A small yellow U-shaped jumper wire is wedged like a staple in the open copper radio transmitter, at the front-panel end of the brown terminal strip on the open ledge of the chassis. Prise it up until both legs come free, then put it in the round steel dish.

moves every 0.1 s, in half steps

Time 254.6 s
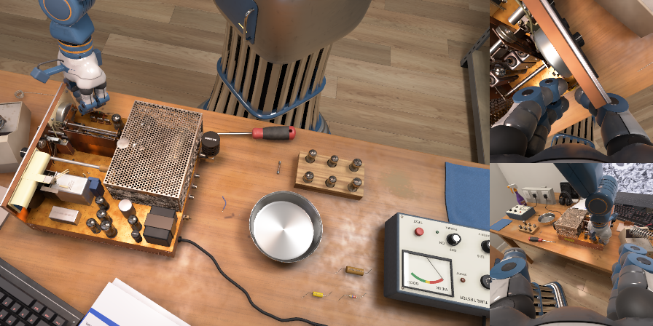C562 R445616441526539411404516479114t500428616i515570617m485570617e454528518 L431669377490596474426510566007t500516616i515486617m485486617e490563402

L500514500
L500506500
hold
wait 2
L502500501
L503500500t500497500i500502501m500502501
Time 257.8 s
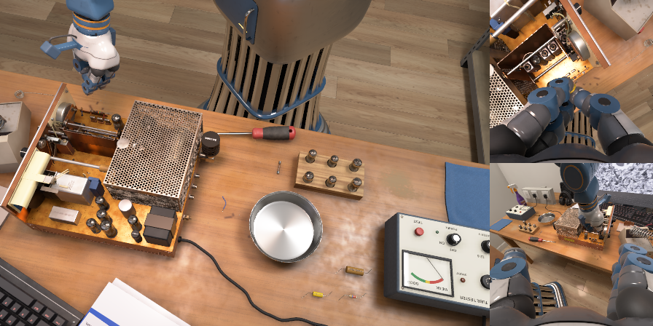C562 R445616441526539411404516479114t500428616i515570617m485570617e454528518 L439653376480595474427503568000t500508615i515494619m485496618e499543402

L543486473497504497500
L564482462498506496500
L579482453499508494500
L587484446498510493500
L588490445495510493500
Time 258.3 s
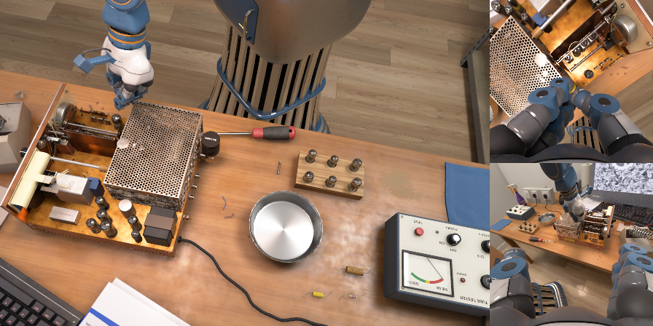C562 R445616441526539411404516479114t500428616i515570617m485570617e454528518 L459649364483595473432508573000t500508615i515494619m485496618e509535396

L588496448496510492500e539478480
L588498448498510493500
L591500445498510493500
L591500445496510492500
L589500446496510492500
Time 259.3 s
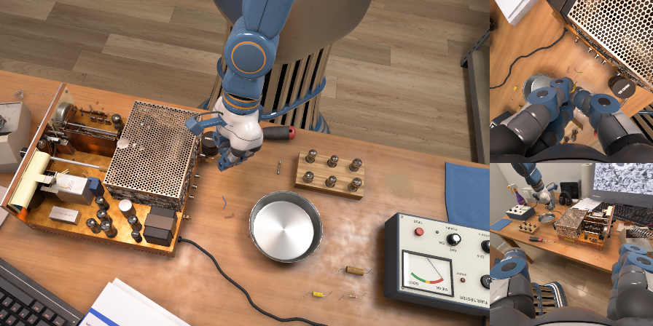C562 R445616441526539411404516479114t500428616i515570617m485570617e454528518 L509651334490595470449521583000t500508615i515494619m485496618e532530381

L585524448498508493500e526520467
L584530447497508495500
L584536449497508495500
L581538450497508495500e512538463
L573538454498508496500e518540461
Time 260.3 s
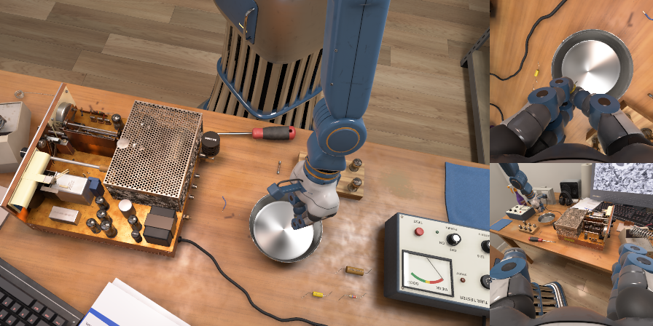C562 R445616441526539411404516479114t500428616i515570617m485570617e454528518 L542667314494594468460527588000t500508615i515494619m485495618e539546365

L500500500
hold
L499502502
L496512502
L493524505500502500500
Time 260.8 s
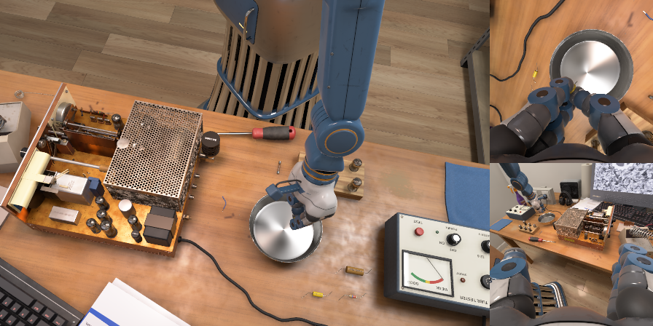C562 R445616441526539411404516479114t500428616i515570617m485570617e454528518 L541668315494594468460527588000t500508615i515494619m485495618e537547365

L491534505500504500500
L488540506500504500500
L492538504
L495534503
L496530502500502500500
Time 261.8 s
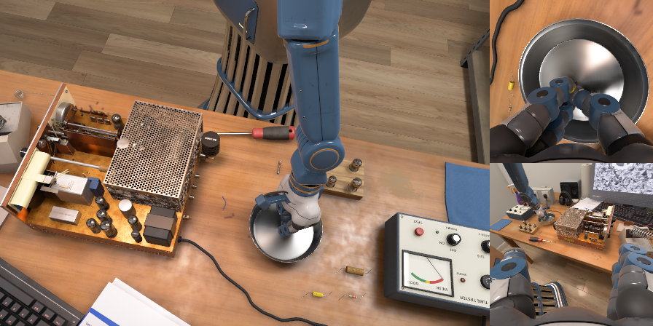C562 R445616441526539411404516479114t500428616i515570617m485570617e454528518 L539684316493595468463527589000t500508615i515494619m485495618e526563363

hold
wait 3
Lt500499500i500501500
Lt500501500i500499500m500499500
Lt500502500i500497497m500498501
Lt500503500i500498497
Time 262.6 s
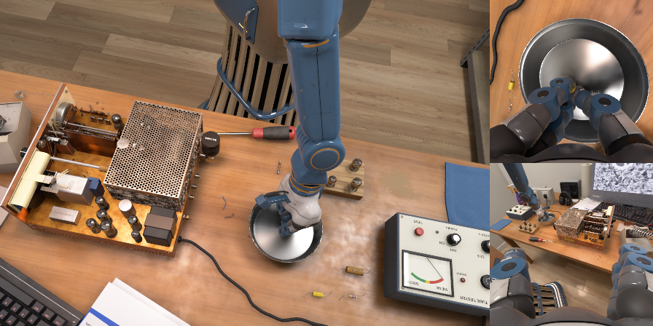C562 R445616441526539411404516479114t500428616i515570617m485570617e454528518 L539684316493595468463527589000t500509615i516494619m484496618e526563363

L500500500t500503500i500495499m500496502
Lt500506500i500490499m500494502
Li500491501m500491499
Li500494500
Li500497501m501497497
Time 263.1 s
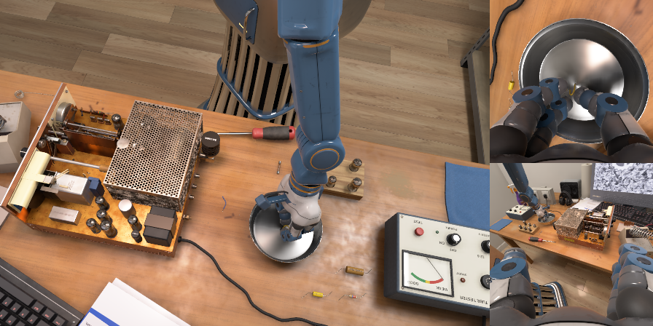C562 R445616441526539411404516479114t500428616i515570617m485570617e454528518 L539684316493595468463527589004t500515615i516486617m484490618e526564363

L500496500t500502501m501494499
L502482501
L502464504t500503500i500497500m500494500
L502444507t500509500i500492500m500490500
L501428511t500514500i500486500m500485500e536426516
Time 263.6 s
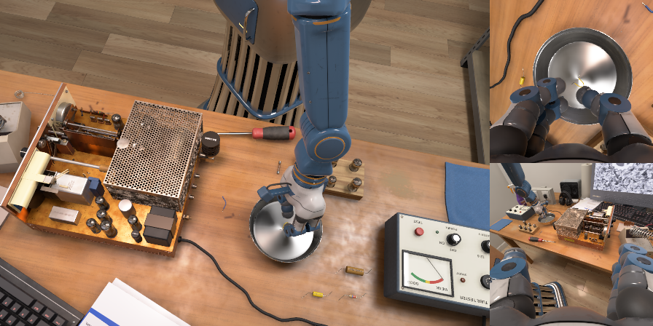C562 R445616441526539411404516479114t500428616i515570617m485570617e454528518 L539675317493594468463527589014t500520616i516482617m485483617e528556365

L503418518t500515500i500485500m500484500e545414523
R502498501 L507412526e548412533
L506416531
L506426531
L506444525
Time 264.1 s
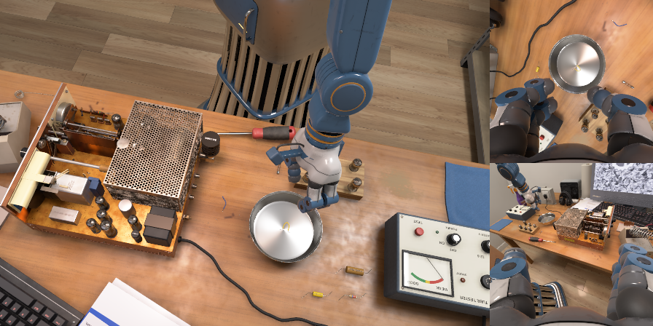C562 R445616441526539411404516479114t500428616i515570617m485570617e454528518 L540652324493594468463528589040t500532616i516469617m485469617e541533374

L505464517e558464513
L504484508e540482504
Le516496500
Le503500500
L500500500
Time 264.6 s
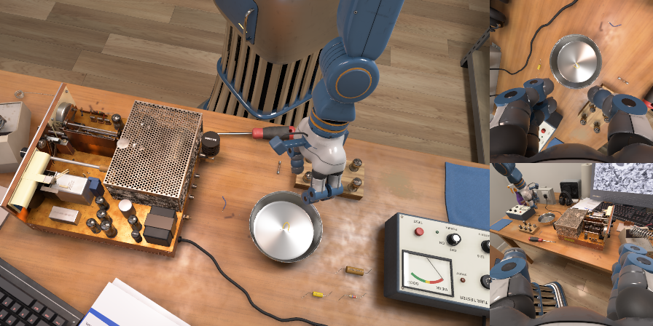C562 R445616441526539411404516479114t500428616i515570617m485570617e454528518 L541649326493594468463527589041t500533616i516469617m485469617e549528376

Le500500500
hold
hold
hold
hold
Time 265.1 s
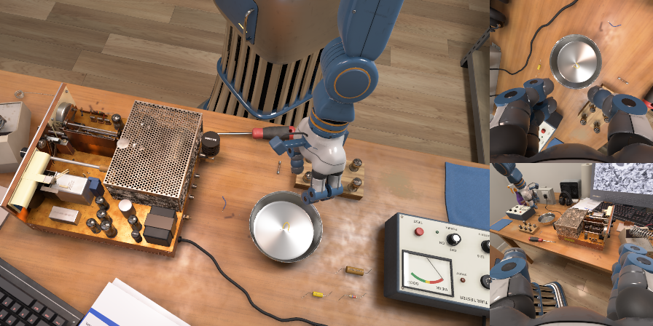C562 R445616441526539411404516479114t500428616i515570617m485570617e454528518 L541649326493595468463527589041t500533616i516469617m485469617e549528376

hold
hold
hold
hold
hold
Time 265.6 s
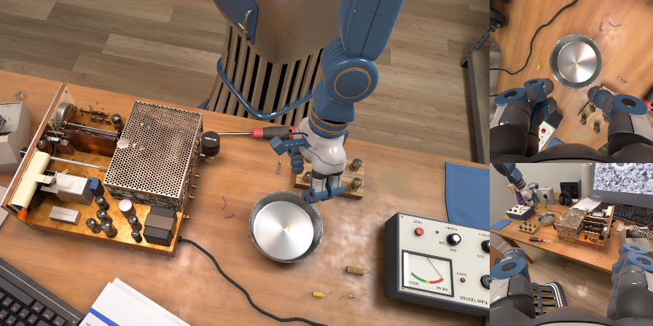C562 R445616441526539411404516479114t500428616i515570617m485570617e454528518 L541649326493595468463527589041t500533616i516469617m485469617e549528376

done
